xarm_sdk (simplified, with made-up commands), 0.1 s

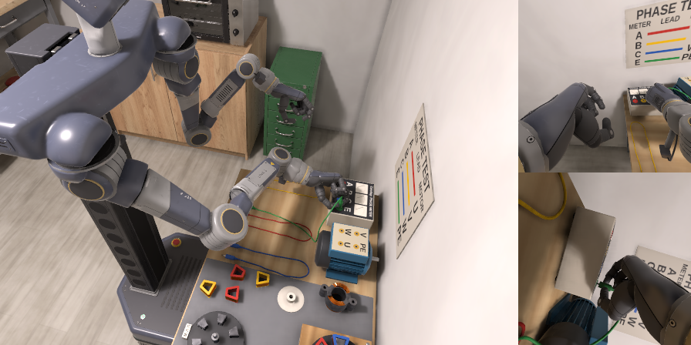R 610 69 911, 65 -63 -42, 71 70 5, 0, tips 17 36 105, 18 57 108, 6 45 63, -10 43 56, -22 42 51. L 436 278 1031, 36 -40 -84, -91 -34 -23, 9, tips 18 -30 107, 18 -65 108, 7 -43 74, -10 -40 66, -22 -39 60. Base. Camera 498 -593 1743, -14 66 -74, 97 23 1
right.set_servo_cartesian([609.6, 69.2, 911.5, 172.9, 64.8, 128.1])
right.set_gripper_position(0)
right.move_thumb(17.2, 36.5, 105.5)
right.move_index(18.4, 57.0, 108.1)
right.move_middle(6.3, 45.3, 62.8)
right.move_ring(-10.5, 43.2, 56.0)
right.move_little(-21.8, 42.1, 50.8)
left.set_servo_cartesian([436.1, 278.1, 1030.8, -164.7, -29.2, -77.3])
left.set_gripper_position(78)
left.move_thumb(17.5, -30.0, 106.9)
left.move_index(18.1, -64.6, 108.2)
left.move_middle(6.5, -43.1, 74.2)
left.move_ring(-9.8, -40.3, 65.8)
left.move_little(-21.7, -38.6, 59.9)
base.move(0.0, 0.0, 0.0)

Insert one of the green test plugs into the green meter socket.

right.set_servo_cartesian([607.5, 66.5, 900.3, 173.9, 64.7, 129.0])
right.move_thumb(23.2, 61.0, 87.7)
right.move_index(24.5, 33.6, 90.0)
right.move_middle(6.3, 44.6, 62.5)
right.move_ring(-10.1, 42.9, 55.4)
right.move_little(-21.6, 42.1, 50.5)
left.set_servo_cartesian([436.7, 278.2, 1030.5, -164.7, -29.1, -77.3])
left.set_gripper_position(82)
left.move_thumb(17.5, -30.1, 106.9)
left.move_middle(6.6, -43.1, 74.3)
left.move_ring(-9.9, -40.4, 65.1)
left.move_little(-21.5, -38.6, 59.9)
base.move(-0.1, 0.0, 0.0)
